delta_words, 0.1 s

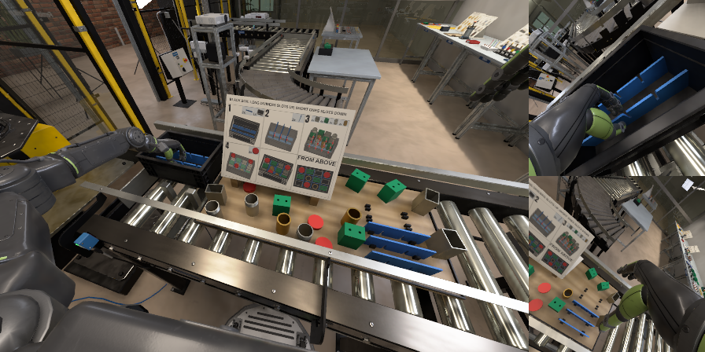R 355 123 244, 0 100 0, 18 0 98, 96, tips 15 -12 123, 21 106 124, 4 106 125, -13 107 122, -28 104 102. L -369 516 568, 3 100 4, -35 5 -94, 17, tips 15 -31 124, 24 -63 125, 6 -63 125, -10 -40 66, -21 -39 60. Base. Head 10 47. Camera 559, 0 73 68, 100 0 0

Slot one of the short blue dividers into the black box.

R right 0 L left 1 up 32 tipaway 0 open 1t500500500i500500500m500500500r500500500l500500500 B500500500
